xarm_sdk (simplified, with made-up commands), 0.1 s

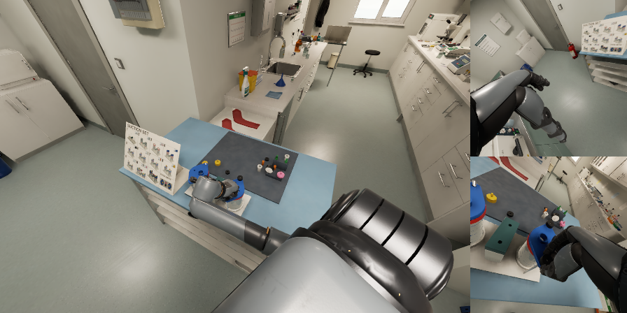R 456 -272 167, 0 0 -100, 13 -99 0, 19, tips 17 29 123, 25 65 125, 6 63 124, -13 42 57. L 372 482 600, 0 0 -100, -100 0 0, 96, tips 17 13 122, 29 -106 123, 6 -107 125, -18 -107 121. Base. Head -38 45. Camera 115 -49 825, 56 -44 -71, -62 -79 0
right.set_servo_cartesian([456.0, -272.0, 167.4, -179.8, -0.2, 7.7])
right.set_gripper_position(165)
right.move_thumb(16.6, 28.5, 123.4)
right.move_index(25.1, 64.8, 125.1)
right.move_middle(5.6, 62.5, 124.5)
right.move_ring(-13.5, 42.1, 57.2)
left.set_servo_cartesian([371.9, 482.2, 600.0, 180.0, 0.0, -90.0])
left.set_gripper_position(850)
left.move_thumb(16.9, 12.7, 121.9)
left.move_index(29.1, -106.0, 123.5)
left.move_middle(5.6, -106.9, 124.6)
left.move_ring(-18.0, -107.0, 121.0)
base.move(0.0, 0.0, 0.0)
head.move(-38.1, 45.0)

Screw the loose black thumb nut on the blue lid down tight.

right.set_servo_cartesian([456.2, -271.4, 167.4, -179.8, 0.0, 8.1])
right.set_gripper_position(34)
right.move_thumb(19.4, 43.6, 119.3)
right.move_index(24.2, 56.6, 122.8)
right.move_middle(5.6, 55.9, 122.3)
right.move_ring(-13.3, 41.4, 57.8)
left.set_servo_cartesian([371.1, 481.5, 600.5, 180.0, 0.0, -90.0])
base.move(-0.1, -0.1, 0.0)
head.move(-38.0, 45.0)
